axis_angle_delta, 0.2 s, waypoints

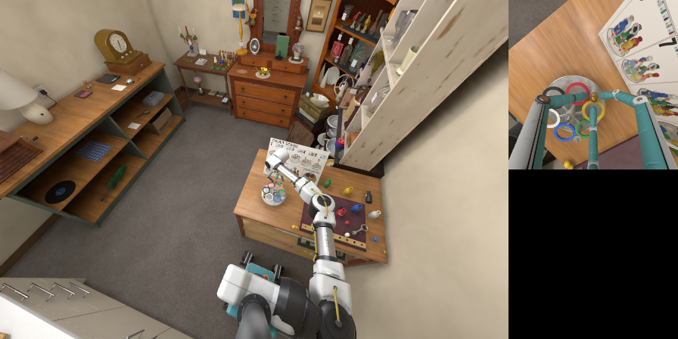R 662 101 904, 0 0 -100, 49 -87 0, 27, tips 0 -19 199, 17 10 199, -17 10 199. Base. Camera 46 23 1972, 51 20 -84, 37 -93 0

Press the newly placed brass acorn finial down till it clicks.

position: 0.1 -0.1 0.6; rotation: -0.40 0.89 -0.22 0.1; thumb: 0.0 0.0 0.0; index: 0.0 0.1 0.0; middle: -0.1 0.0 0.0
base: 0.0 0.0 0.0
